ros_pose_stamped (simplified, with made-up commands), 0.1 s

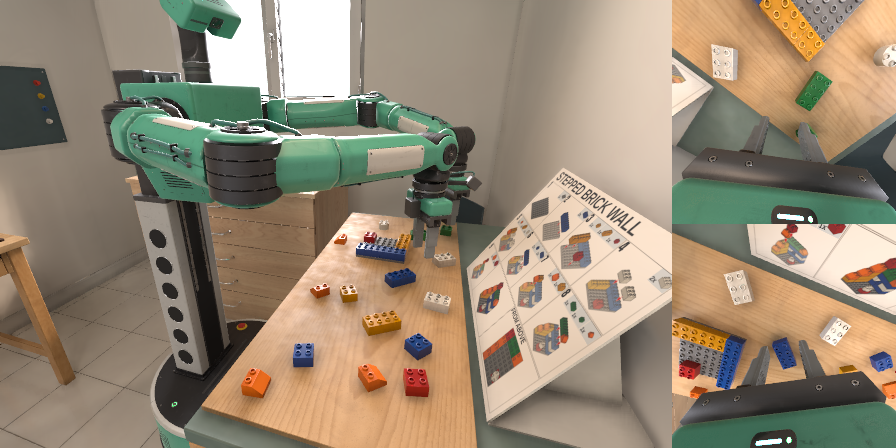R 683 -134 95, 0 0 -100, 50 -86 0, 44. L 734 91 88, 0 0 -100, -52 85 0, 44. Base. Camera 690 -795 406, -28 89 -37, 96 30 -1
right_pose: {position: {x: 0.6834, y: -0.1337, z: 0.0947}, orientation: {x: -0.966, y: -0.260, z: -0.002, w: 0.001}}
right_gripper: {position: 0.0435}
left_pose: {position: {x: 0.7339, y: 0.0910, z: 0.0879}, orientation: {x: -0.269, y: 0.963, z: 0.001, w: 0.001}}
left_gripper: {position: 0.0435}
base: {forward: 0.0000, left: 0.0000, turn_left: 0.000}

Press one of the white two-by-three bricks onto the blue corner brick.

right_pose: {position: {x: 0.6979, y: -0.1840, z: 0.0925}, orientation: {x: -0.992, y: -0.128, z: -0.001, w: 0.001}}
left_pose: {position: {x: 0.7335, y: 0.0375, z: 0.0838}, orientation: {x: -0.270, y: 0.963, z: 0.000, w: 0.001}}
left_gripper: {position: 0.0440}
base: {forward: 0.0000, left: -0.0001, turn_left: 0.000}
